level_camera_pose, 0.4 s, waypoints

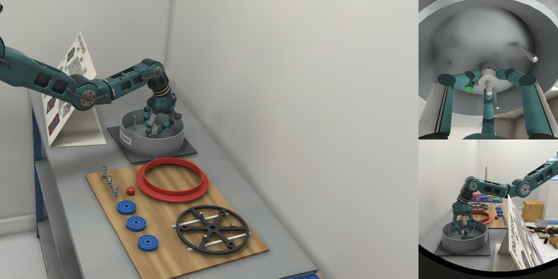R -85 887 1620, -21 97 11, -96 -18 -24, 34, tips 0 -26 152, 22 13 152, -22 12 153. Base. Camera 945, 7 49 87, 99 -13 0
R479722655479597511404482476034t500500500i500500500m500500500 B500500500

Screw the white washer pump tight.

R479722655495597523420482558019t500511495i488493495m514492493
